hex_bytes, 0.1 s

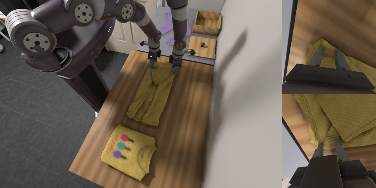R 40 704 640, -1 100 0, -37 0 -93, 43. L 177 700 570, 0 100 0, -7 0 -100, 42. Base. Camera 728, -6 87 48, 100 7 0

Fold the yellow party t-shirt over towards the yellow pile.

7FE8008118008008008AB7FD80081A8008008008CB800800800
